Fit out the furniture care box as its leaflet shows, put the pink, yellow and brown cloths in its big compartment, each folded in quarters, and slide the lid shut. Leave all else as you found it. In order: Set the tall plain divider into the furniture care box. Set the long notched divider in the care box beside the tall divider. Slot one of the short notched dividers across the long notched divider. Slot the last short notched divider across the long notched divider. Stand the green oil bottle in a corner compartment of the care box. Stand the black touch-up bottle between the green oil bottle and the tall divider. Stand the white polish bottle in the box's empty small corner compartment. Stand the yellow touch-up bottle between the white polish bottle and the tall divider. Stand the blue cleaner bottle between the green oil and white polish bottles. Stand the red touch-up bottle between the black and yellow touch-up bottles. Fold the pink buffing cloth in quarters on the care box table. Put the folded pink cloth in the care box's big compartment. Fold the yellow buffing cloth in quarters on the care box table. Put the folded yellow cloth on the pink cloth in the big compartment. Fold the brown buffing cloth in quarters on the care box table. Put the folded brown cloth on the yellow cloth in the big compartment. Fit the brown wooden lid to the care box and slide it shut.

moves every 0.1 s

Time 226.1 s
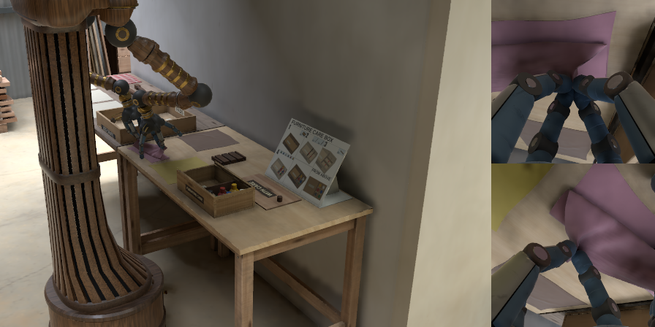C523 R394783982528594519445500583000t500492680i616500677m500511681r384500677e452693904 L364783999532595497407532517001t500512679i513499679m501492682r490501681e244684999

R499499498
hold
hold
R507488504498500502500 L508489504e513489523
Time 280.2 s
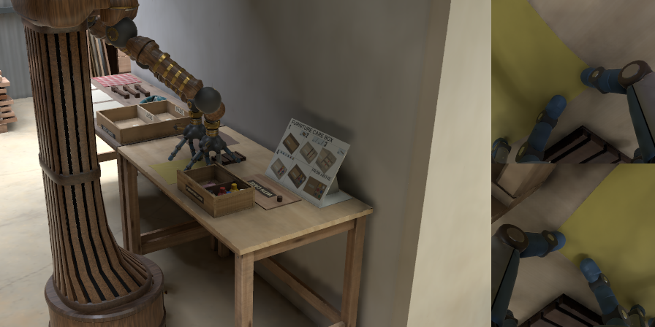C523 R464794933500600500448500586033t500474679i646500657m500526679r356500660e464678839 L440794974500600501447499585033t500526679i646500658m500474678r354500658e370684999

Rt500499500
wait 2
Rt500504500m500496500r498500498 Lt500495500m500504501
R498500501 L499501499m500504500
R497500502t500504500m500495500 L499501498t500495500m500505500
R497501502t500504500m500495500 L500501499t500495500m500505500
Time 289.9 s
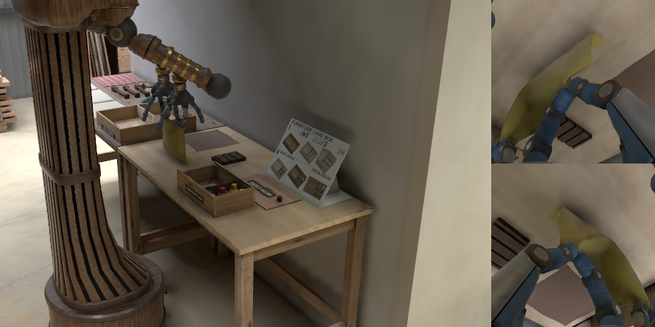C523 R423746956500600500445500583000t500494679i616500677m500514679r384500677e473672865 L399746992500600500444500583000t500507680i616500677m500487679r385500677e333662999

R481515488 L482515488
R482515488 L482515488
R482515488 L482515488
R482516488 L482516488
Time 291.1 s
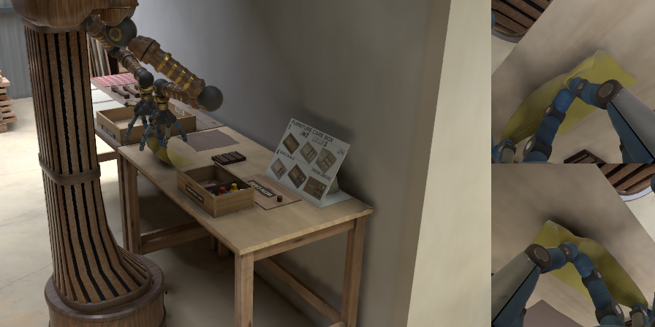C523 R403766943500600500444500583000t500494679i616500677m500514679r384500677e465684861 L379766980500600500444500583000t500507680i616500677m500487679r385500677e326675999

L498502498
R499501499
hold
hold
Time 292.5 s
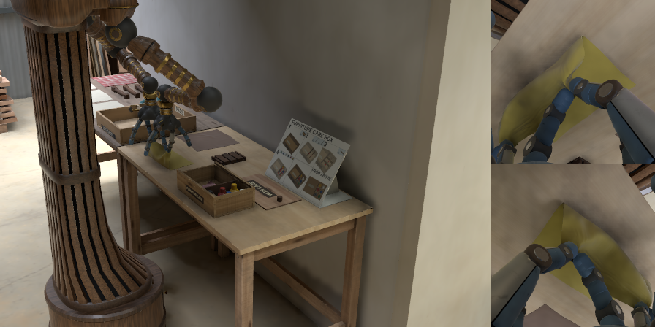C523 R409774948501600500445500583000t500494679i616500677m500514679r384500677e465685863 L384775984500600500445500583000t500507680i616500677m500487679r385500677e326676999

R514516511 L513516511
R514515511 L513515511
R514515511 L514514510
R515514511 L515514511
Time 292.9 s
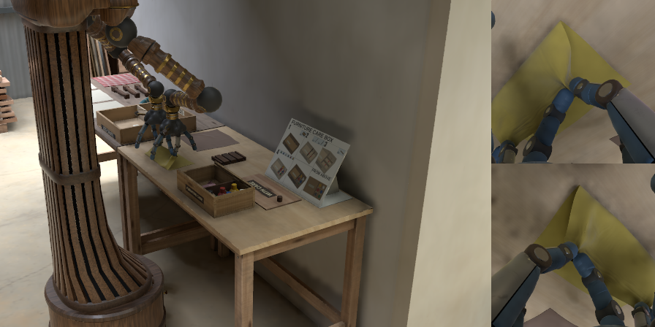C523 R415782954500600500445500583000t500494679i616500677m500514679r384500677e464686865 L391782990500600500445500584000t500507680i616500677m500487679r385500677e328676999

R516513512 L515513511
R517512512 L515512512
R516512513 L516511512
R517511513 L516510512
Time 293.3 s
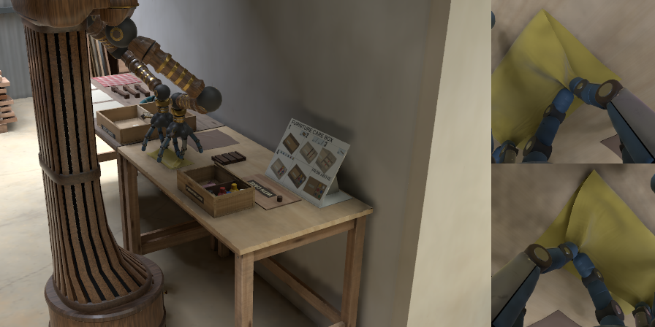C523 R422787960500600500445500583000t500494679i616500677m500514679r384500677e464686869 L398787995500600500445500584000t500507680i616500677m500487679r385500677e330677999

R517510513 L516510512
R514509510 L513510510
R511507507 L510508508
R507505505 L507505505
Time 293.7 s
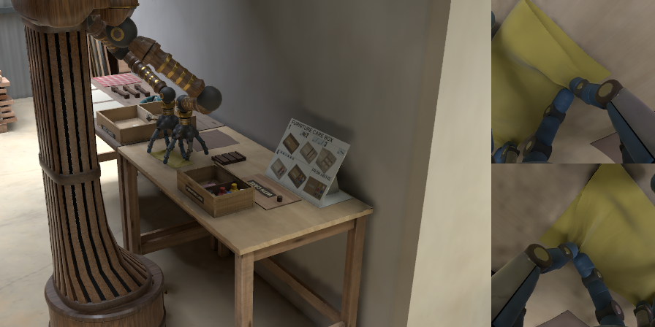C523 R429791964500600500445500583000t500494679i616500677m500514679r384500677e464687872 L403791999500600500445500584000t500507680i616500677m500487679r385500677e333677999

R503504503 L504503503
R501502501
hold
hold
R499499499
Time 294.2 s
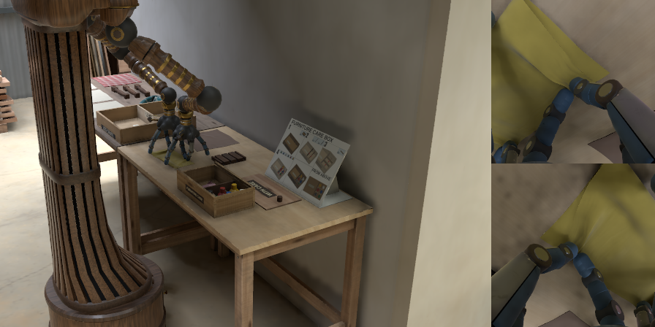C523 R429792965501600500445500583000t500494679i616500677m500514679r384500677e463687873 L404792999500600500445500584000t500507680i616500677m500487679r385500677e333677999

L500500499
R500501499 L500502499
R500503499 L500503500
R500503499t500501498i508500496m500495497r493500497 L499503500t500498497i507500497m500505496r492500496
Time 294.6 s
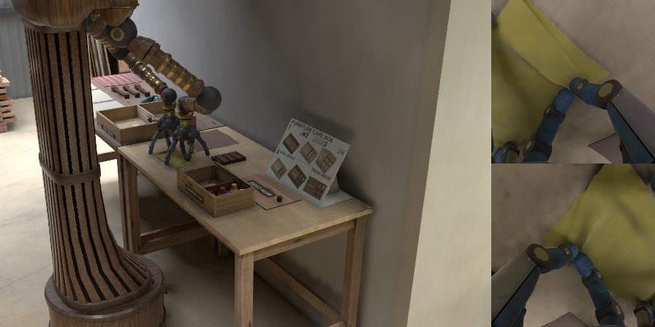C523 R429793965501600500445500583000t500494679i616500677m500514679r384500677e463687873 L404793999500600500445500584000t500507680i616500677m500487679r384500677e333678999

R500502499t500489500i517500491m500505499r480500489 L499502500t500512501i520500489m500495499r483500491
R500501498t500482500i523500486m500511500 L498501501t500511497i522500486m500488500r474500484
R500500497t500483501m500513501r482500487 L498500502t500517500i522500485m500486501r481500487
R501499496t500490500i513500490r486500489 L498499502t500516500r486500489
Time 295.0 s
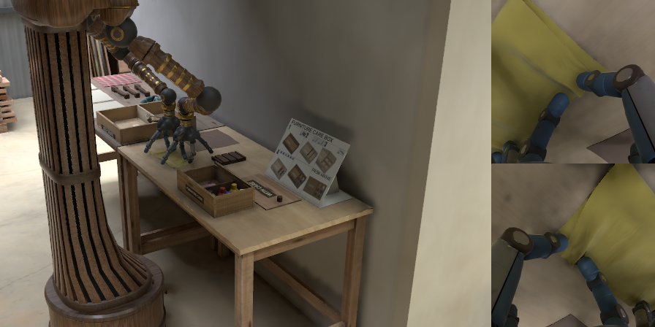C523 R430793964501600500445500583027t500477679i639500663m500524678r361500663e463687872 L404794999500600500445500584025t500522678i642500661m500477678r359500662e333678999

R501499497i509500493m500504501e503497501 L498499502t500508501
R501499497 L498500502
R501499497 L498500502m501500500
R501500497 L498499502t500497499i498500502m500505498r502500502
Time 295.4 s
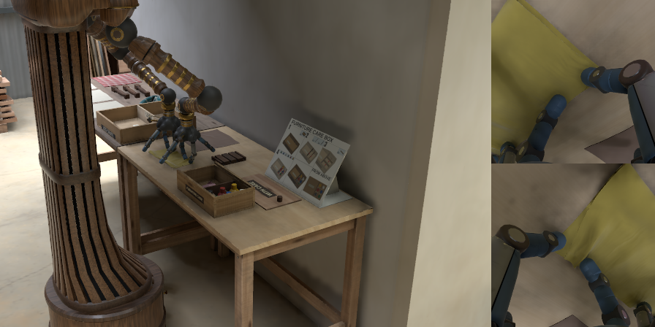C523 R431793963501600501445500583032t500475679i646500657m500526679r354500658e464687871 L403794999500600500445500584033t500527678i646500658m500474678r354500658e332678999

R501500496 L497499502t500495498i492500506m500509496r508500506
R502499496 L497500502
R502499497 L498500501t500502501i503500497m500496502r497500497
Lt500503502i506500495r493500495
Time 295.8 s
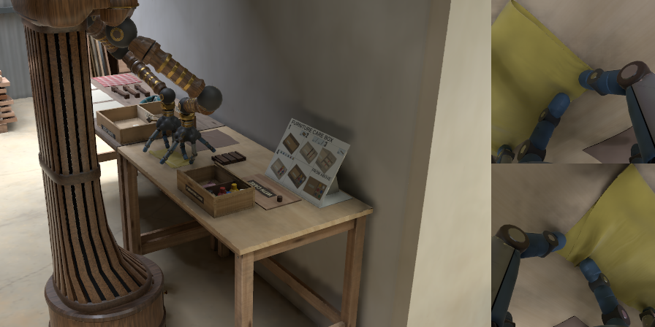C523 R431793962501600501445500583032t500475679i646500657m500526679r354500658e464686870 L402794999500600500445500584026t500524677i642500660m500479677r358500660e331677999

R500499498 L499498500i505500496r495500496
R500494499 L499494500t500501501i503500498r498500499
R499489499 L499489499
R499487499 L499487499
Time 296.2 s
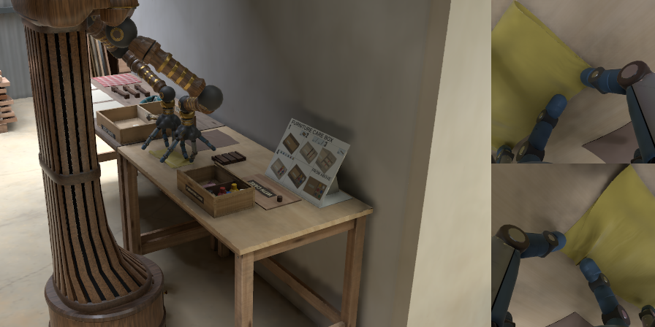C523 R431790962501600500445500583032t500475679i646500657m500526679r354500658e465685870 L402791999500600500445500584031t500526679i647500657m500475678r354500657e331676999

R498486499 L499486499
R494483498 L496482499
R489479496 L491479499e498487508
R487477495 L489477500
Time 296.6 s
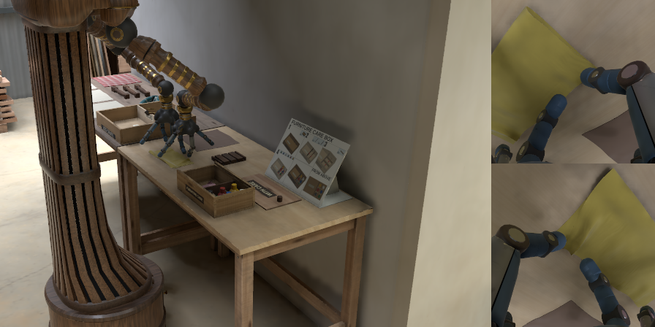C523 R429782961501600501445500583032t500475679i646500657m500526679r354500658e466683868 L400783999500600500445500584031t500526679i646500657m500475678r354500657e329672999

R488478495 L489478500
R493487496 L493487499
R497496498 L497496499
hold
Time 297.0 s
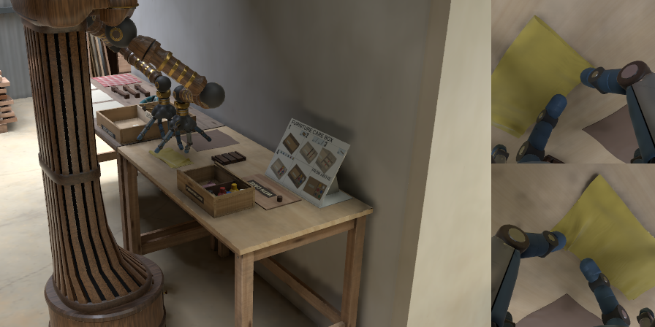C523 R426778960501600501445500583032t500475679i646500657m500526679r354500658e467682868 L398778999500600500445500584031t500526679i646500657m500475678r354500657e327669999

hold
R498499501t500497500m500502500 L500498502
R495499503t500492500m500507500 L499496505
R492500506m500507500 L498494511
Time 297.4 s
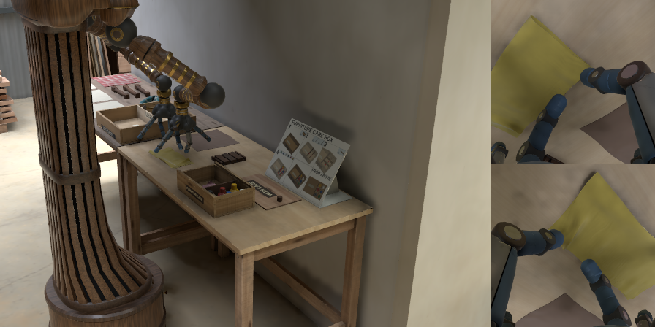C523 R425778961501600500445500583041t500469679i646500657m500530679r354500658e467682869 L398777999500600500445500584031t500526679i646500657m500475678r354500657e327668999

R489501509 L497492516
R486501512 L498490522
R485502514500499500500 L499490525
R483504514 L502491526
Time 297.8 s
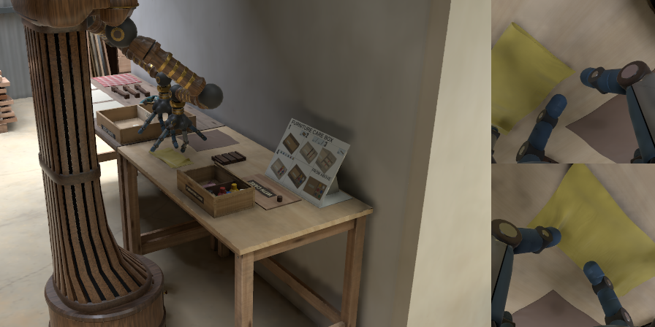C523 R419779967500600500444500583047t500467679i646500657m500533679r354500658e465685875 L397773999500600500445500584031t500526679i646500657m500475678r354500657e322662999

R484504514e494505520 L504492526
R484505513500500500500e494505520 L505493525
R483507513 L506495525
R483510513 L509497524
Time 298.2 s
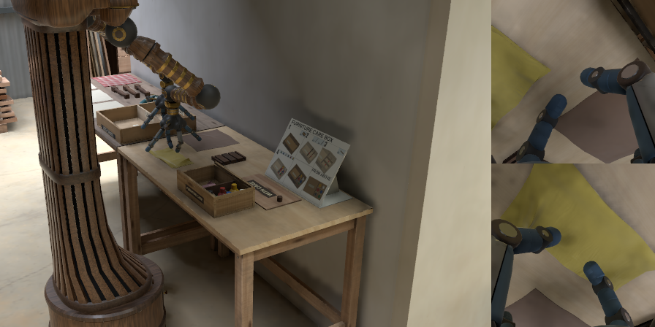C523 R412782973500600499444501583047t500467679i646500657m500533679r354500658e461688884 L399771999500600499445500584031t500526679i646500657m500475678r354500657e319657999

R484511512501499500500 L511497524501500500500
R487514509 L513497524
R491515506 L514498524
R496515502 L514498520
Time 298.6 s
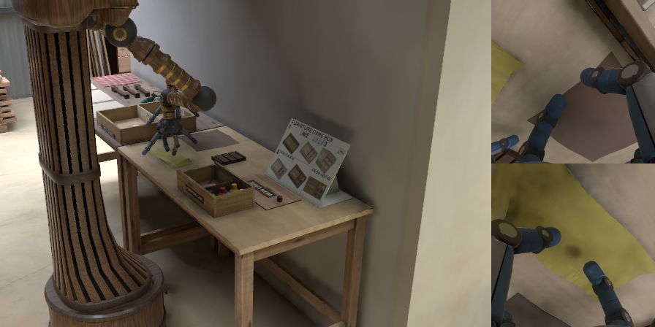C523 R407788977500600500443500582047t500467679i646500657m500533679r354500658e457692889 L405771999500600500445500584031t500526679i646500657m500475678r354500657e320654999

R498513499500499501500 L512498515
R500510498 L508499510
R500506499 L505499506
L502499502
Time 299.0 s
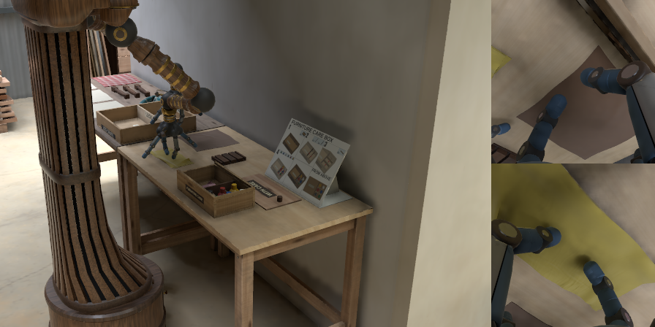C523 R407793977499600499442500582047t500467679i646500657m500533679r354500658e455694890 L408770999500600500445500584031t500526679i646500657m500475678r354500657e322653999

hold
hold
L500499498
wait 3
R501499498 L500499498
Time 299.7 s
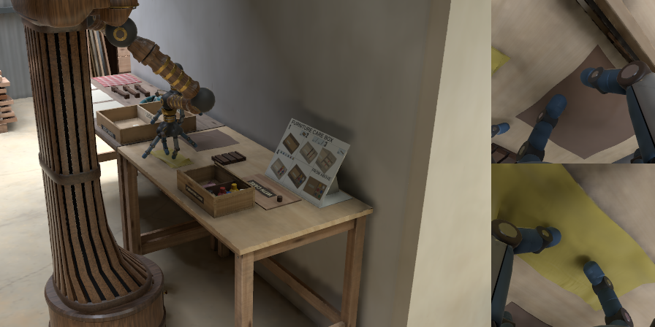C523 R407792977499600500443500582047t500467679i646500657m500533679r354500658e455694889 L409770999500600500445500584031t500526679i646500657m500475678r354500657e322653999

hold
hold
hold
R499501499
R499503499
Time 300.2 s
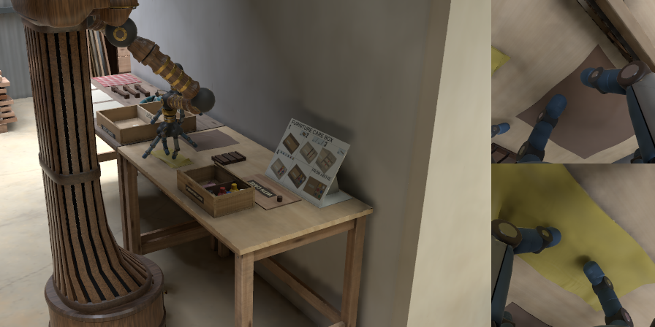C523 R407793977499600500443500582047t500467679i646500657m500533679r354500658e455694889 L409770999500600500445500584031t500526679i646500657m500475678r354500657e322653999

hold
hold
hold
R500500498
hold
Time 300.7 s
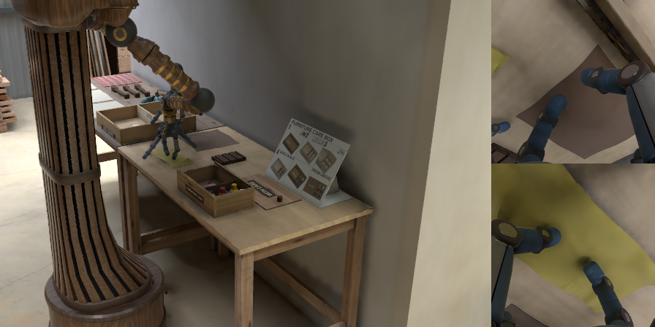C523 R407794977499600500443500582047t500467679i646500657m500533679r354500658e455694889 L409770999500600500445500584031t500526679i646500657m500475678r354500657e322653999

R500500499
R499500499
R499500499
hold
R500500499
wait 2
Rt500503500m500497500
Rt500505500m500495500
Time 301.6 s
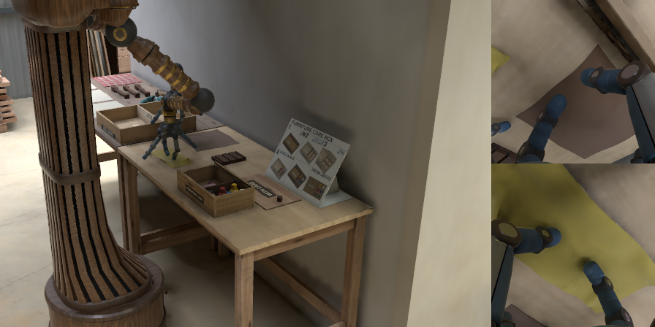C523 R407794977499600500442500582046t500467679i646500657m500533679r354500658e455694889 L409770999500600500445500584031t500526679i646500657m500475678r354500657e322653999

Rt500505500m500495500
R499501498t500505500m500495500
Rt500505500m500495500
R500500499t500505500m500495500
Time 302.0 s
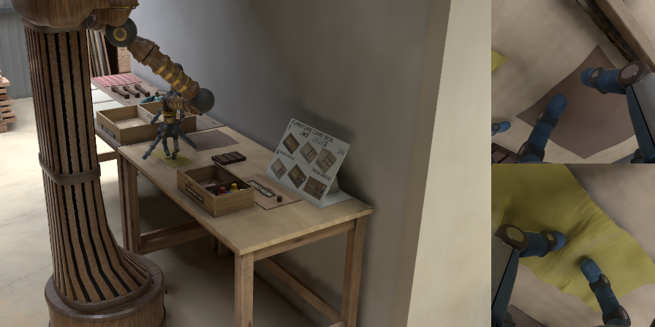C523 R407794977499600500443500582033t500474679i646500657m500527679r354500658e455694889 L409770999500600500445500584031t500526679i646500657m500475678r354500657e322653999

R500500499t500505500m500495500
Rt500505500m500495500
Rt500505500m500495500
Rt500505500m500495500
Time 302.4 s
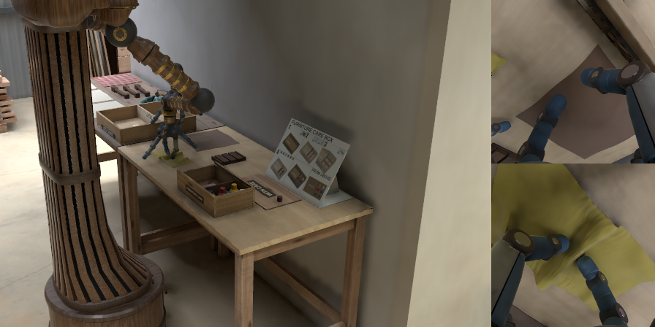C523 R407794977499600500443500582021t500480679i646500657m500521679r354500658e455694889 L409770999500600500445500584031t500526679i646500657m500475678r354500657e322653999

Rt500505500m500495500
Rt500505500m500495500
Rt500505500m500495500
Rt500505500m500494500
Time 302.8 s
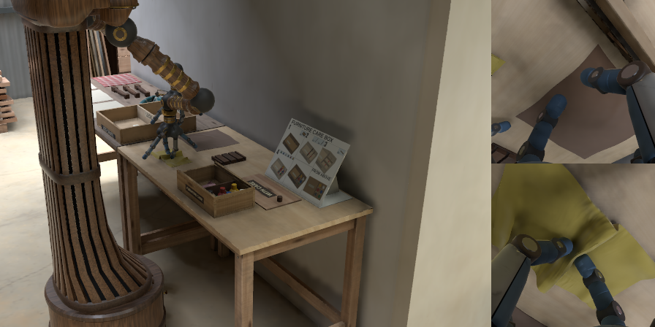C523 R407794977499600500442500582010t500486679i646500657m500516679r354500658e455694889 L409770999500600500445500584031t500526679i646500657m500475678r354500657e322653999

Rt500506499m500494499
Rt500506499m500493499
Rt500506499m500499499
Rt500502499m500497499
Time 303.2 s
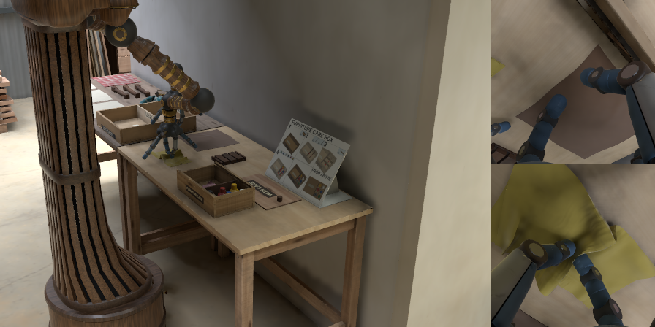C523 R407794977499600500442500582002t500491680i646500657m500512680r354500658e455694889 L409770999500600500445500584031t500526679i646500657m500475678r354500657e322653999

Rt500506497i498500502m500491496r503500502
Rt500507496i493500506m500487494r507500506
Ri491500508r508500506
R500500498i491500507r508500506
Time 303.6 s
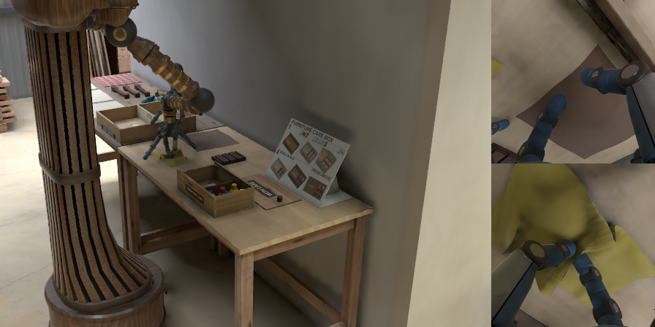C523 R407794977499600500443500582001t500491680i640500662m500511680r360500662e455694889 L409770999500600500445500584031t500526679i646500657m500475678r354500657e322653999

Rt500508495i492500506r508500506
Ri492500506r508500505
R499501499i492500505r508500505
Ri494500504r508500505
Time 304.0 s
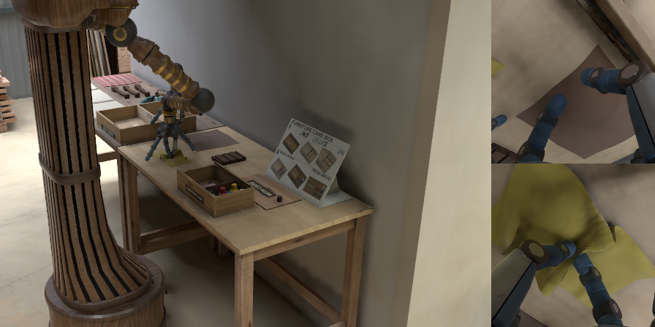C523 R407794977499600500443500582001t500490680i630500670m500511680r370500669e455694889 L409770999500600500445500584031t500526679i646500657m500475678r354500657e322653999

Rr508500505
Ri496500502r509500505
Ri497500502r509500504
Ri497500502r507500503
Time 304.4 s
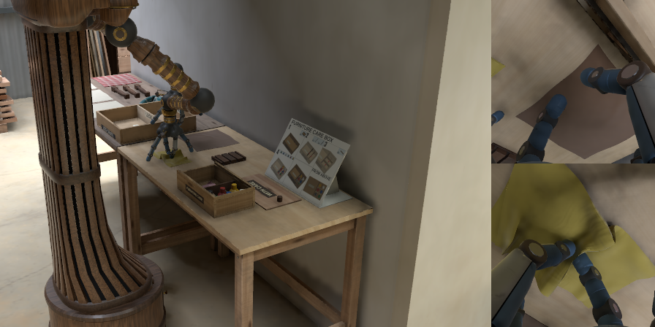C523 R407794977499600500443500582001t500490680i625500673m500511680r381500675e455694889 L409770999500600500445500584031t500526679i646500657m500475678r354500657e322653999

R500500498i497500501
Ri499500500
Ri499500500
Ri497500501
R499501499i496500502
Ri496500502
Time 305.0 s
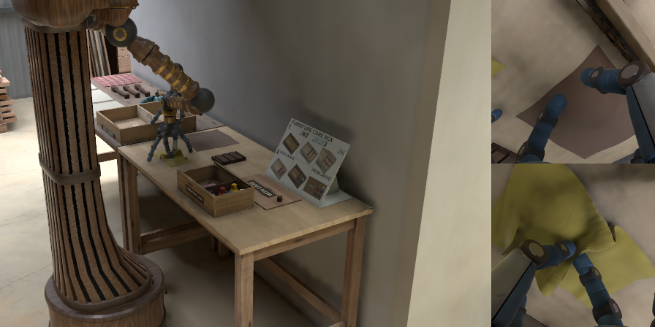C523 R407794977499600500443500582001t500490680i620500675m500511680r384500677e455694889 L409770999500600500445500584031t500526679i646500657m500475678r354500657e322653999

Ri496500502
hold
hold
Ri498500500
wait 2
R500495499
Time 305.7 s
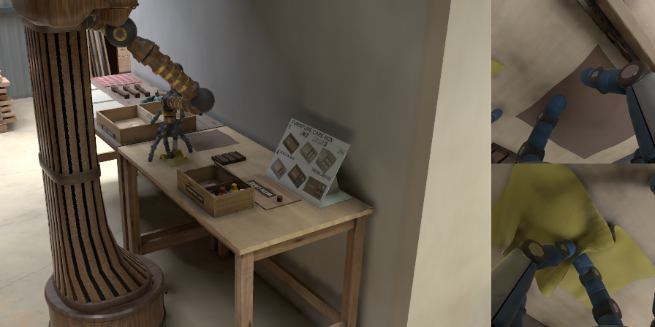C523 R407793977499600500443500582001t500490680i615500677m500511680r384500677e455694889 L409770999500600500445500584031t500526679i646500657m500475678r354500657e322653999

R500490498
R500486498
R500484499
R499483499
